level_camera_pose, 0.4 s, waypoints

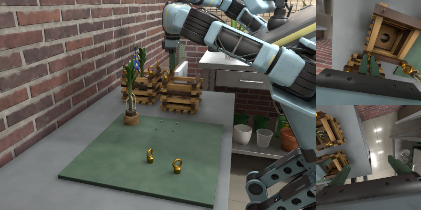R 126 146 1374, 0 100 0, 29 0 96, 110. L 64 271 1162, 0 100 0, -22 0 -98, 7. Base. Camera 433, 0 36 93, 100 0 0
R531536593500600500529500596110 L516568540500600500478500402007 B500500500

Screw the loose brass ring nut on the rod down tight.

L516568540500600500473500404000
